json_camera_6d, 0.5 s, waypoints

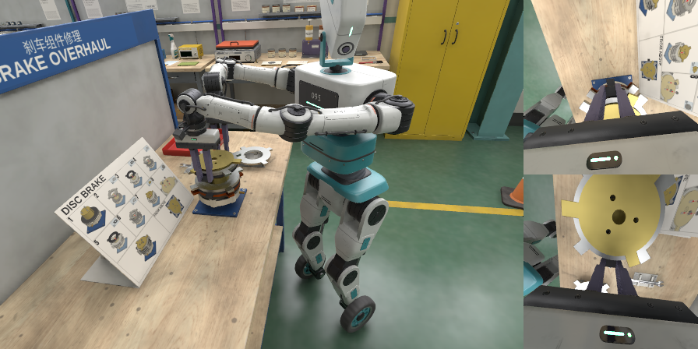R -150 -95 1146, 6 84 54, -98 -5 18, 24. L -186 10 988, 6 84 54, -98 -5 19, 24. Base. Camera 707, -6 -84 -54
{"right": {"position": [-0.150, -0.095, 1.146], "rotation": [-0.183, 0.541, -0.821, -0.982, -0.053, 0.184], "gripper": 0.024}, "left": {"position": [-0.186, 0.010, 0.988], "rotation": [-0.185, 0.539, -0.821, -0.981, -0.047, 0.190], "gripper": 0.024}, "base": [0.000, 0.000, 0.000]}

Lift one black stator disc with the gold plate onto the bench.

{"right": {"position": [-0.112, 0.012, 0.983], "rotation": [-0.183, 0.540, -0.821, -0.982, -0.053, 0.183], "gripper": 0.000}, "left": {"position": [-0.146, 0.115, 0.825], "rotation": [-0.180, 0.540, -0.822, -0.982, -0.048, 0.183], "gripper": 0.000}, "base": [0.000, 0.000, 0.000]}
